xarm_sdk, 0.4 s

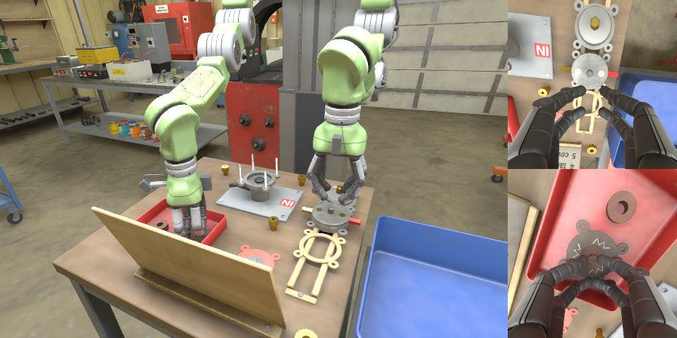R 610 -62 846, 0 0 -100, -87 -49 0, 11, tips 19 -13 146, 18 14 146, -18 7 143, -18 -7 144. L 477 208 934, 0 0 -100, -8 100 0, 19, tips 19 18 146, 18 -17 147, -18 -18 147, -18 18 147. Base. Camera 975 296 1251, -78 -42 -47, -45 89 -5
right.set_servo_cartesian([609.6, -62.4, 845.8, -179.8, 0.0, -60.3])
right.set_gripper_position(76)
right.move_thumb(18.7, -13.1, 146.4)
right.move_index(18.4, 14.2, 146.3)
right.move_middle(-18.4, 6.8, 143.4)
right.move_ring(-18.4, -6.9, 143.5)
left.set_servo_cartesian([476.5, 207.9, 934.4, -179.9, -0.2, -175.2])
left.set_gripper_position(128)
left.move_thumb(18.5, 17.7, 146.5)
left.move_index(18.4, -17.3, 146.6)
left.move_middle(-18.4, -17.6, 146.5)
left.move_ring(-18.4, 17.6, 146.5)
base.move(0.0, 0.0, 0.0)

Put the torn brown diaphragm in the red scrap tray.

right.set_servo_cartesian([610.3, -62.4, 856.0, -179.9, 0.0, -59.8])
right.set_gripper_position(116)
right.move_thumb(18.7, -16.1, 146.4)
right.move_index(18.4, 16.6, 146.4)
right.move_middle(-18.4, 9.7, 143.4)
right.move_ring(-18.4, -9.9, 143.5)
left.set_servo_cartesian([554.4, 157.2, 901.8, -180.0, -0.1, -161.9])
left.move_thumb(18.6, 17.8, 146.5)
left.move_index(18.4, -17.3, 146.1)
left.move_middle(-18.4, -17.9, 146.0)
left.move_ring(-18.4, 17.7, 146.5)
